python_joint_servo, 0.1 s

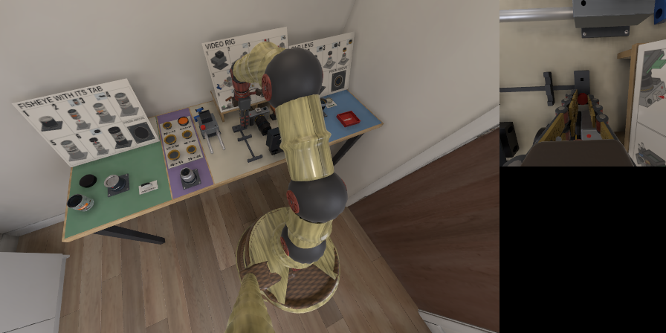R joints 1 18 26 79 0 57 -95, 660 -13 43, 0 0 -100, 100 5 0, 21. Torso joints 40. Base. Camera 40 169 713, 46 -16 -87, -33 -94 0
arm.servo_j([0.023, 0.316, 0.454, 1.377, 0.004, 0.989, -1.650])
arm.gripper.move(0.021)
torso.move(0.040)
base.move(0.000, 0.000, 0.000)

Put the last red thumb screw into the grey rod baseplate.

arm.servo_j([0.019, 0.301, 0.437, 1.372, 0.003, 1.026, -1.662])
arm.gripper.move(0.000)
